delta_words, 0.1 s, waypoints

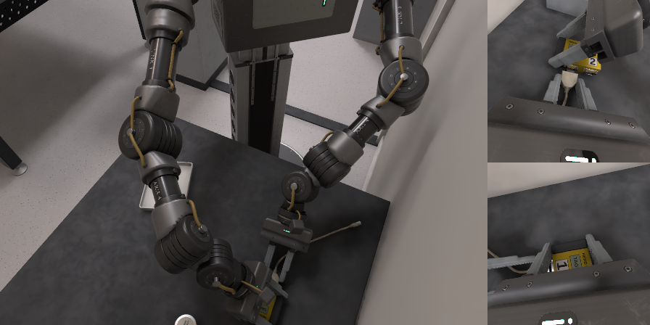R 73 811 178, 60 76 -23, -36 0 -93, 65. L 72 812 261, -29 59 -76, -94 0 35, 30. Base. Camera 1687, 0 82 58, 100 0 0

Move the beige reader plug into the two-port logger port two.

R right 1 down 9 away 2 tipaway 0 close 10 L right 5 down 1 away 10 tipaway 0 close 30 B500500500
